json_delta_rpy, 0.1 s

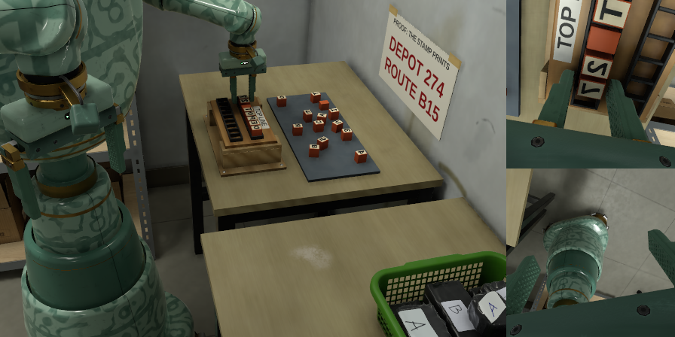R 411 -192 355, 0 0 -100, 0 -100 0, 110. L 87 471 85, 1 1 -100, -59 -81 -2, 34. Base. Camera 906 -446 760, -52 61 -59, 75 66 2

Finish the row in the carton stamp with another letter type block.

{"left": {"position": {"x": 0.2, "y": 0.1, "z": 1.5}}}
